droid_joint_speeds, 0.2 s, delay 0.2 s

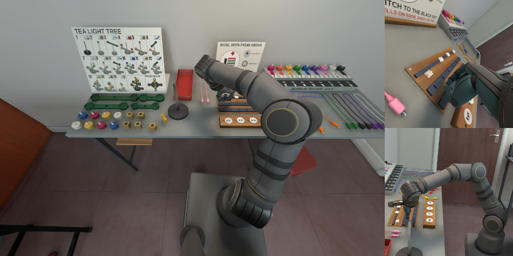R joints 22 27 59 89 -56 96 118, 478 55 37, -2 -1 -100, 21 -98 1, 0, tips 15 32 90, 16 44 92, 6 38 53. Torso joints 240. Base. Camera 11 166 478, 56 5 -83, 9 -100 0

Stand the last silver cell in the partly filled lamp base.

[0.57, -1.46, -0.37, 0.59, 1.59, -1.30, -2.00, 1.00, 0.000, 0.000, 0.000, 0.000, 0.000, 0.000, 0.000, 0.000, 0.000, -0.001, 0.000, 0.000, 0.00]
